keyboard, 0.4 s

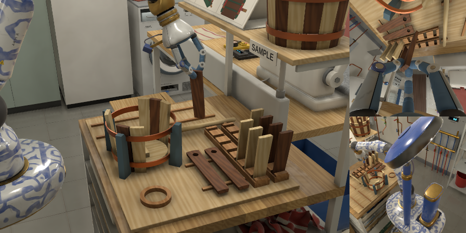R 48 408 1106, 44 88 -18, 50 -7 86, 6, tips 0 -16 147, 7 6 143, -5 6 144. Base. Camera 1565, -1 44 90, 100 2 0

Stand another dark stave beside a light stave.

> a105 r35 s1 e37 l1 x6 thumb 0 1 0 index 1 1 0 middle -1 0 0
